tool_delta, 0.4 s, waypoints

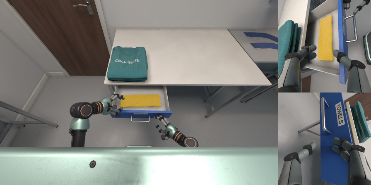R 116 696 213, -61 42 67, 0 -85 53, 43, tips 0 -31 146, 12 30 147, -12 28 146. L -110 579 284, 56 68 47, -1 58 -82, 44, tips 0 31 146, 12 -29 147, -12 -30 147. Base. Head 0 58. Camera 1409, 0 85 53, 100 0 0

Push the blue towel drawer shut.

R481519524500500500503t500500500i500500500m500505501 L500500500500500500499t500500500i500500500
